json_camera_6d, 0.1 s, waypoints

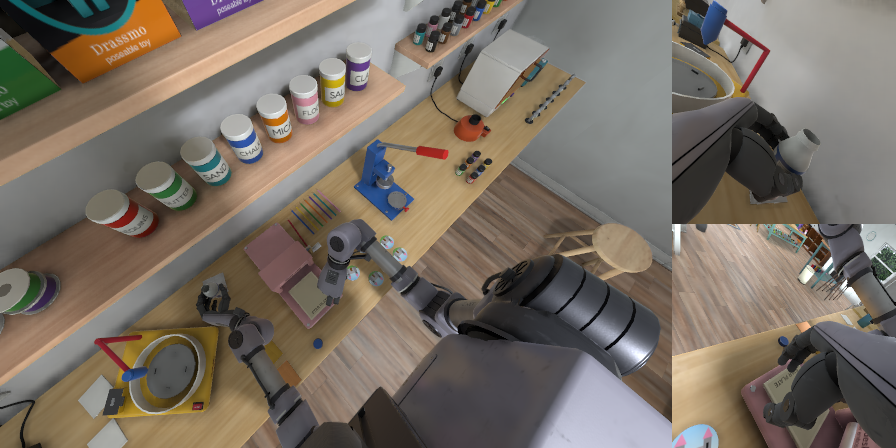R 3 212 750, 0 39 92, -30 88 -37, 53, tips 15 13 124, 24 81 125, 5 80 126, -11 40 66, -27 38 59. L -408 224 751, -44 -67 60, 89 -42 18, 37, tips 15 -19 124, 23 -72 125, 5 -71 125, -13 -67 121, -32 -65 109. Base. Camera 1691, 0 -39 -92
{"right": {"position": [0.003, 0.212, 0.750], "rotation": [0.955, 0.275, -0.111, -0.297, 0.881, -0.370], "gripper": 0.053, "thumb": [0.015, 0.013, 0.124], "index": [0.024, 0.081, 0.125], "middle": [0.005, 0.080, 0.126], "ring": [-0.011, 0.040, 0.066], "little": [-0.027, 0.038, 0.059]}, "left": {"position": [-0.408, 0.224, 0.751], "rotation": [-0.130, -0.611, -0.781, 0.889, -0.420, 0.181], "gripper": 0.037, "thumb": [0.015, -0.019, 0.124], "index": [0.023, -0.072, 0.125], "middle": [0.005, -0.071, 0.125], "ring": [-0.013, -0.067, 0.121], "little": [-0.032, -0.065, 0.109]}, "base": [0.000, 0.000, 0.000]}

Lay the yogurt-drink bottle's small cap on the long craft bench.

{"right": {"position": [0.003, 0.212, 0.751], "rotation": [0.955, 0.275, -0.111, -0.297, 0.880, -0.370], "gripper": 0.053, "thumb": [0.015, 0.012, 0.125], "index": [0.023, 0.081, 0.126], "middle": [0.005, 0.081, 0.126], "ring": [-0.012, 0.040, 0.066], "little": [-0.027, 0.038, 0.059]}, "left": {"position": [-0.433, 0.218, 0.765], "rotation": [-0.116, -0.613, -0.781, 0.897, -0.402, 0.182], "gripper": 0.022, "thumb": [0.018, -0.042, 0.119], "index": [0.023, -0.059, 0.122], "middle": [0.005, -0.063, 0.123], "ring": [-0.014, -0.065, 0.121], "little": [-0.032, -0.066, 0.109]}, "base": [0.000, -0.001, 0.000]}
